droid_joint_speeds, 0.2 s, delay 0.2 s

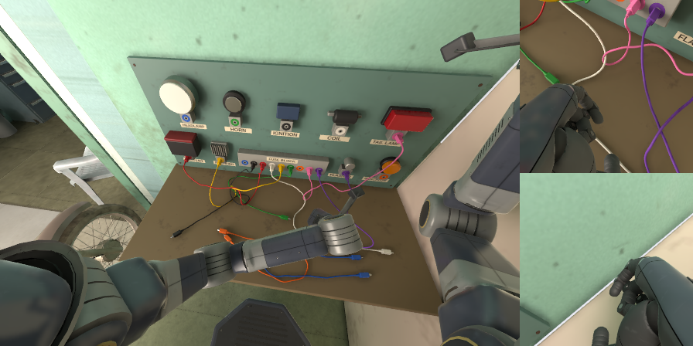R joints 27 73 -15 107 -10 -92 -2, 544 -386 566, 58 -58 -57, 63 -13 77, 25, tips 17 20 106, 16 75 107, 6 44 74, -10 40 66, -21 39 59. L joints -32 34 -40 85 -6 -97 132, 403 -182 88, 18 -60 -78, -62 -68 39, 25, tips 17 -19 106, 16 -75 108, 6 -43 74, -10 -40 66, -22 -39 60. Torso joints 637. Base. Camera 110 9 655, 64 10 -76, 15 -99 0

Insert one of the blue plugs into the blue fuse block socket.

[0.00, 0.00, 0.00, 0.00, 0.00, 0.00, 0.00, 0.74, 0.000, 0.000, 0.000, 0.000, 0.000, 0.000, 0.000, 0.000, 0.000, 0.000, 0.000, 0.000, 0.000, 0.000, 0.000, -0.14, -0.17, -0.44, -0.06, -0.38, 0.39, -0.32, 0.74, 0.000, 0.000, 0.000, 0.000, 0.000, 0.000, 0.000, 0.000, 0.000, 0.000, 0.000, 0.000, 0.000, 0.000, 0.000, 0.000, 0.000, 0.000, 0.00]
